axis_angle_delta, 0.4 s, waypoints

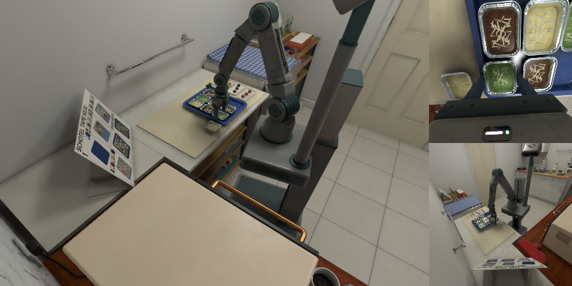R 390 -87 46, -1 -1 -100, -22 -98 1, 69. Base. Camera 26 967 872, 25 -68 -69, -93 -38 3

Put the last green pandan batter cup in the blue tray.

position: 0.0 -0.2 -0.3; rotation: -0.22 -0.84 -0.49 0.1; gripper: 8.4
base: 0.0 0.0 0.0
